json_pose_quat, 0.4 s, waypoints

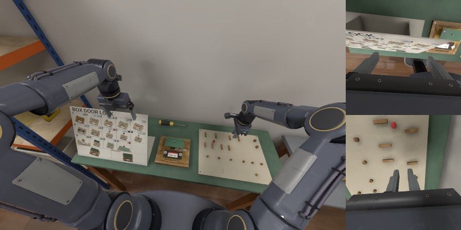R 520 -287 951, 0 1 -100, 100 -1 0, 19. L 404 299 1152, 0 0 -100, 0 -100 0, 110. Base. Camera 51 11 1590, 66 10 -74, 14 -99 0
{"right": {"position": [0.520, -0.287, 0.951], "rotation": [0.002, -0.709, -0.705, -0.004], "gripper": 0.019}, "left": {"position": [0.404, 0.299, 1.152], "rotation": [0.001, 1.000, 0.000, -0.001], "gripper": 0.110}, "base": [0.000, 0.000, 0.000]}

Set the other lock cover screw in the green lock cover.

{"right": {"position": [0.547, -0.431, 0.938], "rotation": [-0.001, -0.709, -0.705, -0.001]}, "left": {"position": [0.404, 0.298, 1.152]}}
